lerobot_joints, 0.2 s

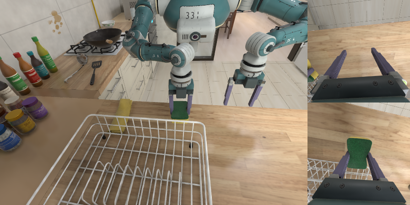R joints 63 11 -70 78 61 -97 55, 369 -42 85, 0 0 -100, -8 100 0, 52. L joints 68 50 -84 114 73 -86 63, 303 181 87, 0 0 -100, 0 100 0, 80. Torso joints 690. Camera 792 -32 507, -73 -19 -66, -17 98 -9
{"right_j1.pos": 62.8, "right_j2.pos": 11.3, "right_j3.pos": -69.8, "right_j4.pos": 77.7, "right_j5.pos": 60.7, "right_j6.pos": -96.7, "right_j7.pos": 54.9, "right_grip.pos": 64, "left_j1.pos": 68.3, "left_j2.pos": 50.1, "left_j3.pos": -83.8, "left_j4.pos": 113.6, "left_j5.pos": 73.2, "left_j6.pos": -85.9, "left_j7.pos": 63.4, "left_grip.pos": 100, "t1.pos": 689.5}

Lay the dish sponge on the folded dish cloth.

{"right_j1.pos": 61.4, "right_j2.pos": 23.1, "right_j3.pos": -67.8, "right_j4.pos": 87.2, "right_j5.pos": 63.1, "right_j6.pos": -98.0, "right_j7.pos": 53.3, "right_grip.pos": 63, "left_j1.pos": 68.4, "left_j2.pos": 50.1, "left_j3.pos": -83.8, "left_j4.pos": 113.7, "left_j5.pos": 73.2, "left_j6.pos": -86.0, "left_j7.pos": 63.4, "left_grip.pos": 100, "t1.pos": 689.1}
